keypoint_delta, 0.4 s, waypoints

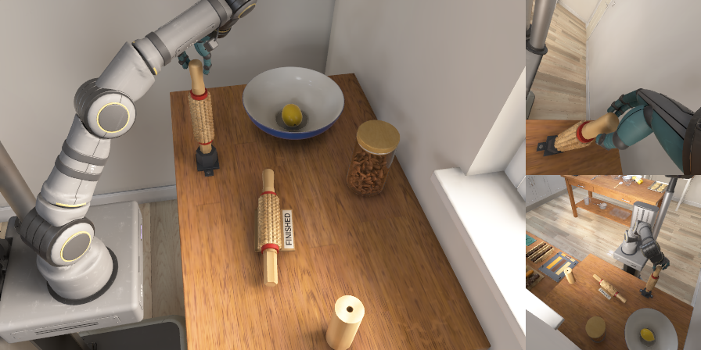R -141 605 830, 1 100 1, -86 0 51, 39, tips 13 14 105, 20 65 106, 5 65 106. Base. Camera 924, 1 76 65, 100 -1 0

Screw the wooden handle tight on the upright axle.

R500500500492500505508500495t500505500i500494500m500494500 B500501500
